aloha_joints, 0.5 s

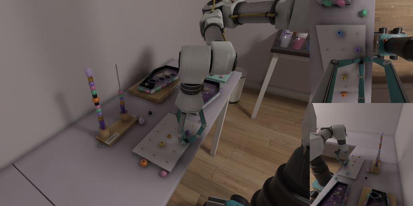R joints 88 26 -106 140 72 -83 -34, 336 11 24, 0 0 -100, -87 50 0, 12, tips 0 -11 200, 11 7 200, -11 7 200. Torso joints 293. Camera 167 430 492, 47 -67 -57, -83 -56 -3
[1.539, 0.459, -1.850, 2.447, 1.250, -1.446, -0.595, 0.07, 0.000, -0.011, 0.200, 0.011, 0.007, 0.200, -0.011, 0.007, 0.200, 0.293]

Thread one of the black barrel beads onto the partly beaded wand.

[1.558, 0.464, -1.826, 2.449, 1.287, -1.451, -0.596, 0.00, 0.000, -0.004, 0.197, 0.002, 0.002, 0.196, -0.002, 0.001, 0.196, 0.293]
